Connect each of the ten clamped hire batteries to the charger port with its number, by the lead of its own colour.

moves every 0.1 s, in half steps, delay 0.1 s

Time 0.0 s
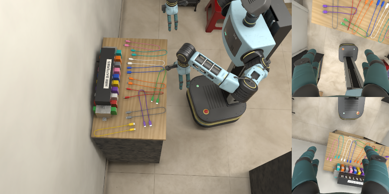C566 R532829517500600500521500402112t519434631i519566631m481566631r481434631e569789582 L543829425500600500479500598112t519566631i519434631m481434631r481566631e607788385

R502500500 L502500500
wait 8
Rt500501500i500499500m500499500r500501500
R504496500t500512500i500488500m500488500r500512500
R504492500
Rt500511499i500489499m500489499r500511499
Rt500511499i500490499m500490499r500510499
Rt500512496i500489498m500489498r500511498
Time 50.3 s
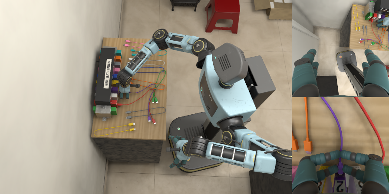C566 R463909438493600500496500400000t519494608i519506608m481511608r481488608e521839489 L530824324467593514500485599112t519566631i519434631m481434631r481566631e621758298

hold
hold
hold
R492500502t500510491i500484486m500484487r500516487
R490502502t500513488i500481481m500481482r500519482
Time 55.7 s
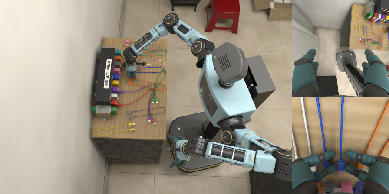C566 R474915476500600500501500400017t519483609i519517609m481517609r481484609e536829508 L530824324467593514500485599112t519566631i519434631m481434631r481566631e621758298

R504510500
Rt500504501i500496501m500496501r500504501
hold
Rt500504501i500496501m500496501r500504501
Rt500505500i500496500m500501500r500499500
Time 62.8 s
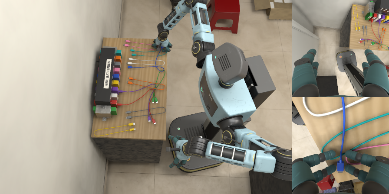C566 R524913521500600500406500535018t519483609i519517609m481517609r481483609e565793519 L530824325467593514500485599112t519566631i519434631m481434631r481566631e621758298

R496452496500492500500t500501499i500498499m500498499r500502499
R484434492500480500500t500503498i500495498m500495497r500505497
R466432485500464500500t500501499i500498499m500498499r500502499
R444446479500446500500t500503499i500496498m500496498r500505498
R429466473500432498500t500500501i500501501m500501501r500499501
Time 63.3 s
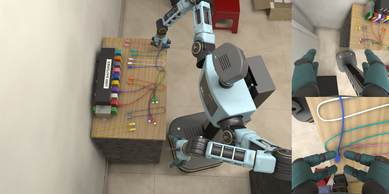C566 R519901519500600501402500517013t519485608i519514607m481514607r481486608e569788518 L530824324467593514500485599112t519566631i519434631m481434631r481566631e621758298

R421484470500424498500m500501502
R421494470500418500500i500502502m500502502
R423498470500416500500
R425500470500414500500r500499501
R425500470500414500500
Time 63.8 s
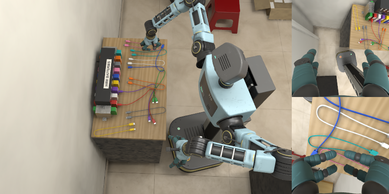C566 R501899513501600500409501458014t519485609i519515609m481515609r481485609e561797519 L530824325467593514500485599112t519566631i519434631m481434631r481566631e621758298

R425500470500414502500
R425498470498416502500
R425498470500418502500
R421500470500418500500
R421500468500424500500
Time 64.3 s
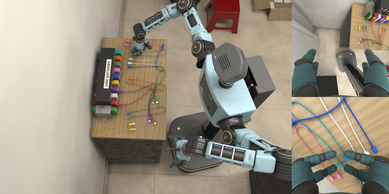C566 R484899507501600500452501413014t519485609i519515609m481515609r481485609e551810518 L530824325467593514500485599112t519566631i519434631m481434631r481566631e621758298

R421500468500432500500
R429498471500446502500
R442498477502464502500
R462498483502480502500
R480498492
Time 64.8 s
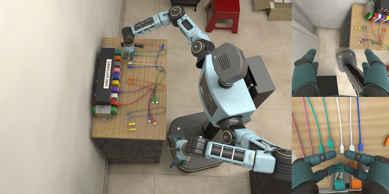C566 R470899501501600500487500401014t519485609i519515609m481515609r481485609e541821513 L530824324467593514500485599112t519566631i519434631m481434631r481566631e621758298

R494498496
hold
hold
hold
R512510498
R522524496
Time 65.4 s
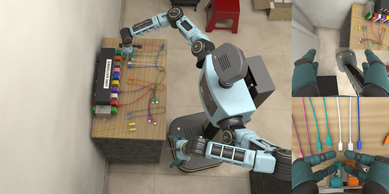C566 R469900501501600501488501401014t519485609i519515609m481515609r481485609e541822513 L530824324467593514500485599112t519566631i519434631m481434631r481566631e621758298

R538546495498500502500
R544560495
R536566495
R522560496e498510496
R510546498
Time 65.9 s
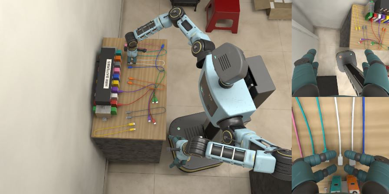C566 R476912500500600500488500401014t519485609i519515609m481515609r481485609e543822514 L530824325467593514500485599112t519566631i519434631m481434631r481566631e621758298

R504530498
R502516500
hold
Rt500504501i500496501m500497502r500504501
hold
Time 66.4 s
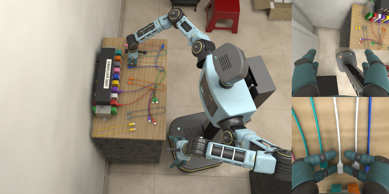C566 R476915500499600500488500401012t519486608i519514608m481514608r481486608e542823513 L530824324467593514500485599112t519566631i519434631m481434631r481566631e621758298

Rt500504501i500496501m500499501r500502501
Rt500504501i500496501m500502501r500498501
Rt500504500i500496500
Rt500504501i500496501
Rt500504501i500496501
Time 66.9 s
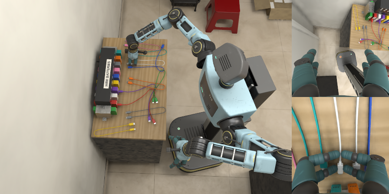C566 R476915500499600500488500401000t519493608i519508608m481513608r481486608e542823513 L530824324467593514500485599112t519566631i519434631m481434631r481566631e621758298

Rt500504501i500496501m500501501r500499501
Rt500505501i500496501
Rt500501499i500498499m500498499r500502499
Rt500502498i500495497m500495498r500505498
Rt500504496i500493495m500493496r500507496
hold
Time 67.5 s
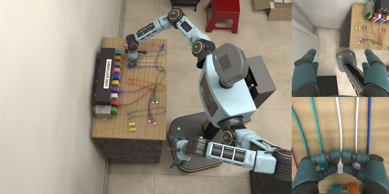C566 R476915500500600500488500401000t519494608i519508608m481512608r481487608e542823513 L530824324467593514500485599112t519566631i519434631m481434631r481566631e621758298

R502508500t500504498r500506497
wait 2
R502500500t500505497i500492495m500493496r500507496
R502492500i500491495m500492496r500508496
R502480500
R502468500m500492495
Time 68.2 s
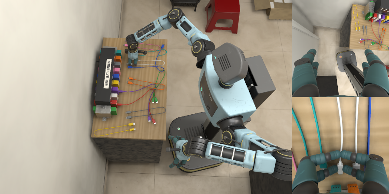C566 R476914500500600500488500401000t519494609i519507609m481512608r481488608e542823513 L529824325467593514500485599112t519566631i519434631m481434631r481566631e621758298

R504464500t500506496r500508495
R504468498
R502478500
hold
hold
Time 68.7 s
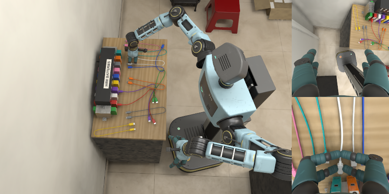C566 R476909500500600500488500401000t519495609i519507609m481512608r481488608e544820515 L530824324467593514500485599112t519566631i519434631m481434631r481566631e621758298

hold
hold
R502490498
R502482496
R502468492
R500454490
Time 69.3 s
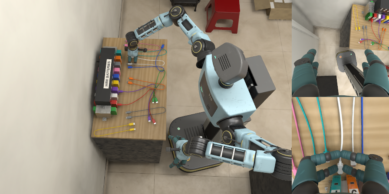C566 R476907500500600500488500401000t519495609i519507609m481512608r481488608e544819515 L530824325467593514500485599112t519566631i519434631m481434631r481566631e621758298

R500438488500496500500
R500426486500490500500
R500412484500486500500
R500400480500482500500
R502386478500478500500
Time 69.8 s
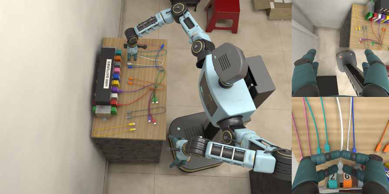C566 R476892497499600500494500400000t519495609i519507609m481512608r481488608e547813517 L530824325467593514500485599112t519566631i519434631m481434631r481566631e621758298

R502376476500474500500
R505366472494468506500
R505358472490462512500
R507354470482456520500
R509352470477454528500
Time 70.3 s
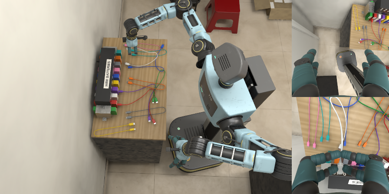C566 R476864492495600496516497401000t519495609i519507609m481512608r481488608e552806519 L530824324467593514500485599112t519566631i519434631m481434631r481566631e621758298

R511352470473452535500
R511352468473450539500e560470509
R515352470475450542500
R517354470477450544500
R526358477481450544500
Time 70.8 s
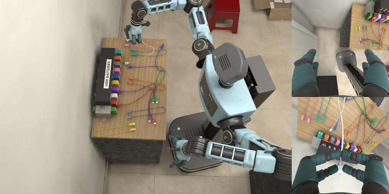C566 R477833485474593474552490415000t519495609i519507609m481512608r481488608e564799520 L530824324467593514500485599112t519566631i519434631m481434631r481566631e621758298

R536362483489452542500
R550374495499454538500
R562390503507456534500
R574412509513460530500
R582430516519464526500
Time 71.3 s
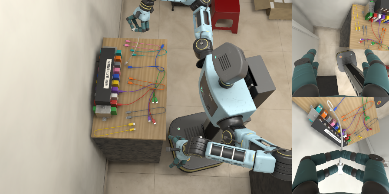C566 R486805483461583460578507438000t519495609i519507609m481512608r481488608e574798520 L530824324467593514500485599112t519566631i519434631m481434631r481566631e621758298

R586450520522470522500
R588466522522474520500
R586482524522478516500
R582494526520482516500
R573506527520486514500
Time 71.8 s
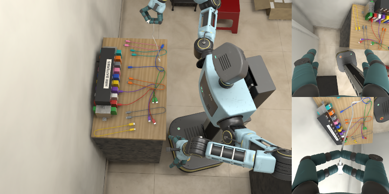C566 R504797487455582464586529458000t519495609i519507609m481512608r481488608e589801518 L530824324467593514500485599112t519566631i519434631m481434631r481566631e621758298

R568514525518490512500
R560522521516494508500
R550528515512496504500
R530534505506498502500
R512542490500498498500
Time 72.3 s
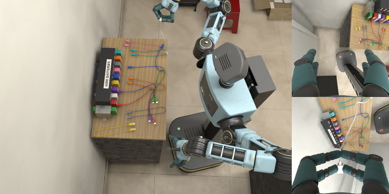C566 R517801492450582471585541467000t519495609i519507609m481512608r481488608e602808514 L530824325467593514500485599112t519566631i519434631m481434631r481566631e621758298

R497556468496498492500e500532500
R487572446494496486500e488528506
R480584422494494478500e476506512
R474590403495494472500
R474596393499494466500
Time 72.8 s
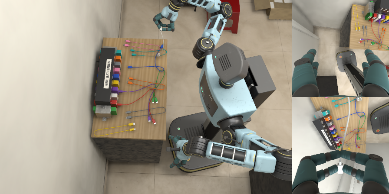C566 R516815482458585468589532468000t519495609i519507609m481512608r481488608e599811515 L530824325467593514500485599112t519566631i519434631m481434631r481566631e621758298

R472600391505494464500e421448528
R474606391511496464500
R474610393517498464500
R476610398519510466500
R476606402521524468500
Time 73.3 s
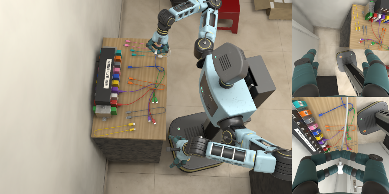C566 R510838460483595473596509472000t519495609i519507609m481512608r481488608e574802521 L530824324467593514500485599112t519566631i519434631m481434631r481566631e621758298

R478602406521538472500
R476596407520550476500
R474590409518558482500
R474582413516560488500
R483556440510544494500
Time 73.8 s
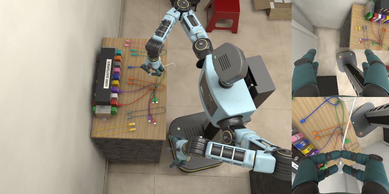C566 R504860441497599490583496444000t519495609i519507609m481512608r481488608e538814512 L530824324467593514500485599112t519566631i519434631m481434631r481566631e621758298

R493528468
hold
hold
hold
hold
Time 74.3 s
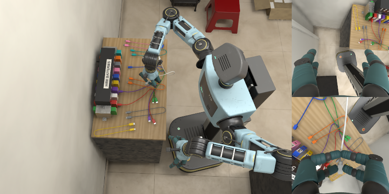C566 R503865435498600494573497432000t519495609i519507609m481512608r481488608e533817509 L530824324467593514500485599112t519566631i519434631m481434631r481566631e621758298

hold
R498504496502504500500e492494496
R486526476504524500500e469514473
R471550453506546500500e445536447
R453570441506560500500e437548435
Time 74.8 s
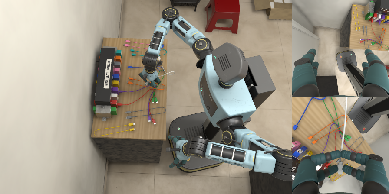C566 R501867433498600495568498427000t519495609i519507609m481512608r481488608e528819505 L530824324467593514500485599112t519566631i519434631m481434631r481566631e621758298

R439578445504566500500
R427580461502568502500
R420580478500566504500
R418584494500564504500
R418590506500558504500
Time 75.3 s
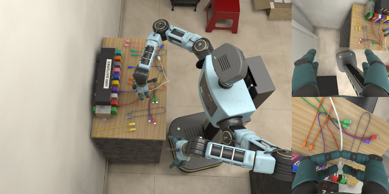C566 R486884424497600499526500403000t519495609i519507609m481512608r481488608e519828493 L530824324467593514500485599112t519566631i519434631m481434631r481566631e621758298

R420596510500550504500
R424596512500538504500
R432584509500524504500
R444566507
R458546505
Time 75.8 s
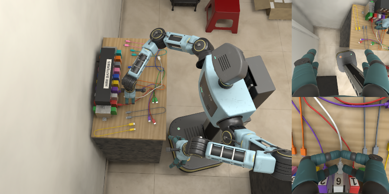C566 R470904425496600501496501400000t519495609i519507609m481512608r481488608e517836485 L530824324467593514500485599112t519566631i519434631m481434631r481566631e621758298

R468530505
R482518504
hold
hold
hold
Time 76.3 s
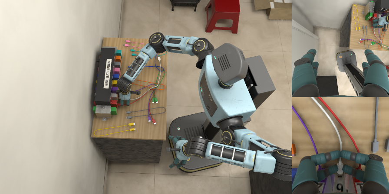C566 R464909426495600501495501400000t519495609i519507609m481512608r481488608e516837482 L530824324467593514500485599112t519566631i519434631m481434631r481566631e621758298

hold
R498496502498500502500t500507495i500489492m500490493r500510493
R494496504t500507494i500489491r500511492
R490496504m500489492
R490498502
R490498500i500489491
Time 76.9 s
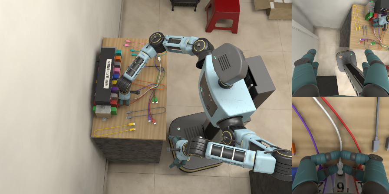C566 R463909426495600500495500400000t519495609i519507609m481511608r481488608e516837482 L530824324467593514500485599112t519566631i519434631m481434631r481566631e621758298

R492498500
R492498502
R492498502
hold
hold
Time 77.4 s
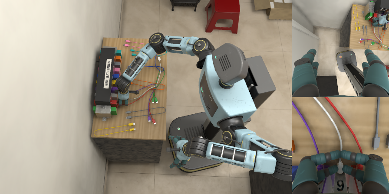C566 R462909426494600500495500400000t519495608i519507609m481511608r481488608e515837481 L530824324467593514500485599112t519566631i519434631m481434631r481566631e621758298

hold
hold
R492500502t500509493i500487489m500487490r500513490
R490502502t500513489i500481482m500482484r500518484
R488502502t500513488i500481481m500481482r500519482
R486502502
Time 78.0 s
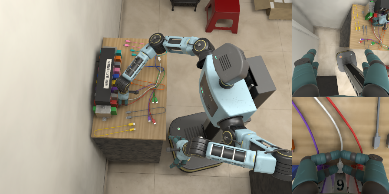C566 R461909426494600500495500400000t519495608i519506608m481511608r481488608e515837481 L530824324467593514500485599112t519566631i519434631m481434631r481566631e621758298

R486502502i500481481
R488500502
R488500502r500519483
hold
hold
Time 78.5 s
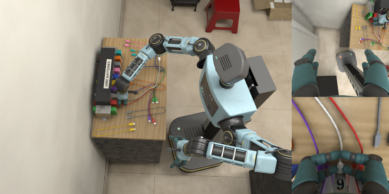C566 R460909426494600500495500400000t519495608i519506608m481511607r481488607e515837480 L530824324467593514500485599112t519566631i519434631m481434631r481566631e621758298

hold
R492500502t500511490i500483483m500483485r500518485
R496500502t500503495i500492492m500490493r500511493
R500500502t500494500i500503499m500500499r500501500
R502498502t500491501i500508501m500504501r500497501
Rt500491502i500509502
Rm500502501r500498501
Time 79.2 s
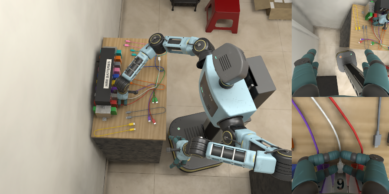C566 R460909427494600500495500400005t519489608i519510608m481514608r481486608e515837481 L530824324467593514500485599112t519566631i519434631m481434631r481566631e621758298

R506496500t500498500i500503500
R508490500
R514478498t500501500e500486510
R522468496500498498500t500498500i500502500m500502500r500498500
R538458489500484496500
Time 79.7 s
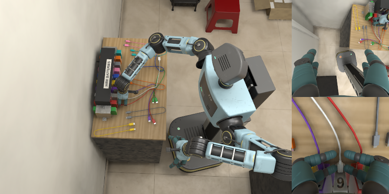C566 R462907426494600500495500400013t519485609i519515609m481515609r481485609e515835482 L530824324467593514500485599112t519566631i519434631m481434631r481566631e621758298

R553452475500468494500m500502500
R563460461500446492500i500501500
R565472451502430488500
R561486445504420486500
R557494443506414486500
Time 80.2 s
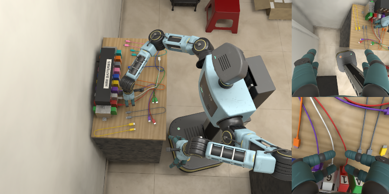C566 R473899419500600500528500404017t519483609i519517609m481517609r481483609e514834482 L530824324467593514500485599112t519566631i519434631m481434631r481566631e621758298

R555498445508412488500
R555496445510412488500
R555496445510412490500
R555496445512412490500e479494442
R557498445512412492500e479492438
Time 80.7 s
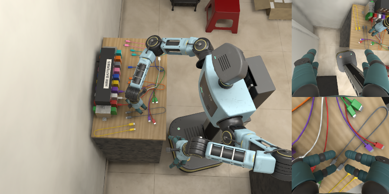C566 R485899407506599509581501442017t519483609i519517609m481517609r481483609e510834471 L530824324467593514500485599112t519566631i519434631m481434631r481566631e621758298

R559498443512414494500
R561498441512420496500
R559498443512430498500
R551498451508450500500
R539498463504468500500
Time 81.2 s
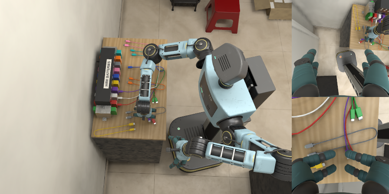C566 R497898395500598521600500498017t519483609i519517609m481517609r481483609e507833457 L530824324467593514500485599112t519566631i519434631m481434631r481566631e621758298

R524498478
R512498492500494500500
hold
hold
hold
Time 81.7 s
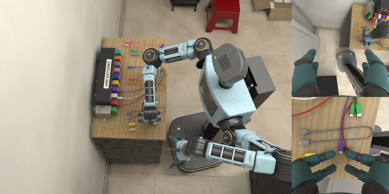C566 R501898391498598522600500508017t519483609i519517609m481517609r481483609e507834455 L530824324467593514500485599112t519566631i519434631m481434631r481566631e621758298

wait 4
R500510516
R499524528
R499546546
R499560556
R501566546502500500500
